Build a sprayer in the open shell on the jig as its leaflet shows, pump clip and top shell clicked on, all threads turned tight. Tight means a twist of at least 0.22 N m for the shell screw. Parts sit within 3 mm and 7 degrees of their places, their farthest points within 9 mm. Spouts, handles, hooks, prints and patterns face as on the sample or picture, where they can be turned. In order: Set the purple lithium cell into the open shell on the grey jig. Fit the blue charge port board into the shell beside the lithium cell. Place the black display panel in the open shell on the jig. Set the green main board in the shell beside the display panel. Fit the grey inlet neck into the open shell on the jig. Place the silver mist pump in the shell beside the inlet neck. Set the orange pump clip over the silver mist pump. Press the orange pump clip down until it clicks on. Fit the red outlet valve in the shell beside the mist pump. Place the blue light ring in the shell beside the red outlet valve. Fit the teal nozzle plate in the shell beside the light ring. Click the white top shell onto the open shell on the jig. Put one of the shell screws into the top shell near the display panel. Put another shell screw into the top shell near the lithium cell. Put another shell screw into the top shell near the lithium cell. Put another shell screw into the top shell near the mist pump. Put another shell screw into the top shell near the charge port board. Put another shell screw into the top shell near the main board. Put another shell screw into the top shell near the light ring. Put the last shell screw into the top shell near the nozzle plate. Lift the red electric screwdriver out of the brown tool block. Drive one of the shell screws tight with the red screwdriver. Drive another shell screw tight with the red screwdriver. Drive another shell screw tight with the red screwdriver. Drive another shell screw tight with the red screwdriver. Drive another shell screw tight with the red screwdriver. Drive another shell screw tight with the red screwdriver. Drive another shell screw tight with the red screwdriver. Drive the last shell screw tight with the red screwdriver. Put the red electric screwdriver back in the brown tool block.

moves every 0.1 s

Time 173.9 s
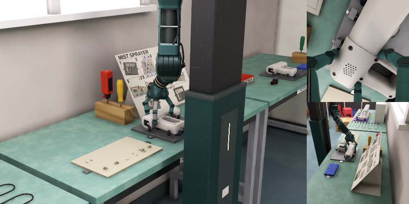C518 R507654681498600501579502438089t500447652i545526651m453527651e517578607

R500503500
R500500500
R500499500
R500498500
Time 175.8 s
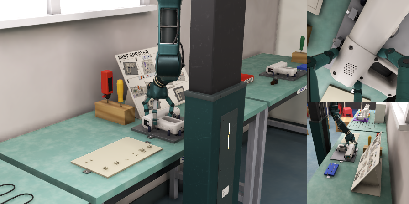C518 R507654681499600500579501438096t500444652i548528652m451528652e517578607

Rt500495500i506503500m495503500
Ri504502500m495503500
Rm499501500
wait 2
R500499500
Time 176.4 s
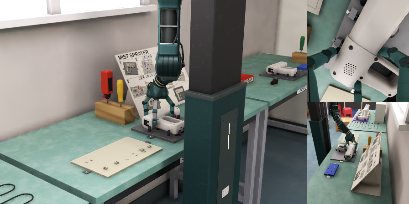C518 R507654681499600500579501438104t500440652i552530652m447531652e517578607

R500493500
R500486500
R500480500
R500478500
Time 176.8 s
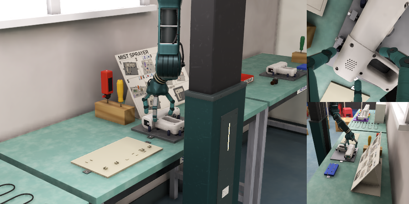C518 R507649681499600500579501438104t500440652i552530652m447531652e517578606

R500484500
hold
hold
hold
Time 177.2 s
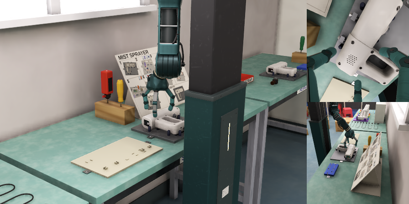C518 R507645681499600500579501438104t500440652i552530652m447531652e517578605

B499500498
B494500491
B485500479
R502499499 B475501468
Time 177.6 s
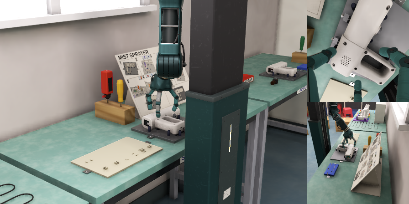C518 R513645681500600500575500434104t500440652i552530652m447531652e519578604

B467501459
B460501451
B454502442
B449502432
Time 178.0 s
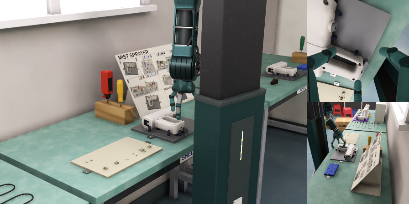C518 R538645671499600500564501423104t500440652i552530652m447531652e530578596

R500500500 B446503426
B444503422
B443503420
B445503422
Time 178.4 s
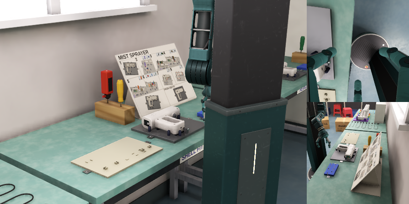C518 R568645652499600501545501411104t500440652i552530652m447531652e543578581

B448503424
R499500500 B452503429
B457502438
B464502448
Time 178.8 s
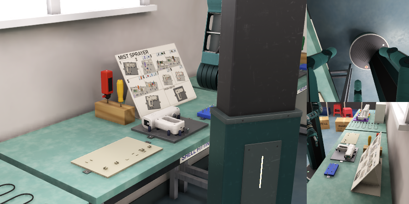C518 R590645631499600501527501404104t500440652i552530652m447531652e552578566

B471501459
B480501471
R499501502 B489500485
R498501502 B497500491
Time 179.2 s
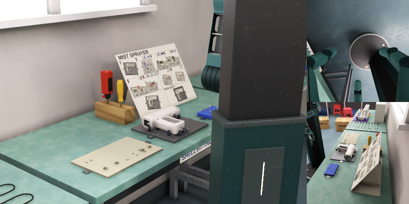C518 R597645622499600501520501402104t500440652i552530652m447531652e555578559

B501500487
R499500502 B501500474
B500500460
B500500449
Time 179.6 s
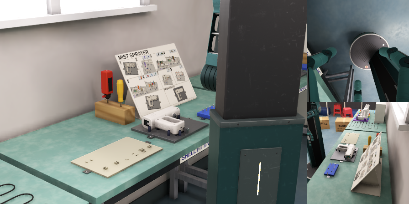C518 R602645621500600501513501401104t500440652i552530652m447531652e555578560

B500500441
R501500499 B500500433
B500500426
B500500421
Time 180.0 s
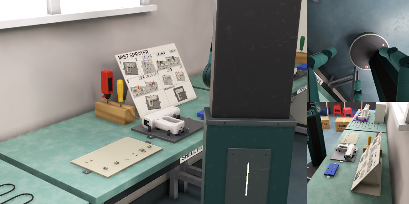C518 R615645614500600501493501400104t500440652i552530652m447531652e557578563

B500500418
B500500418
B501500419
B501500422
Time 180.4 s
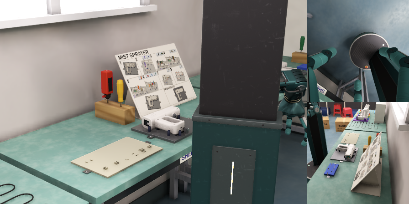C518 R628645602500600501470501404104t500440652i552530652m447531652e559578566

B500500427
B500500434
B500500443
B501500453
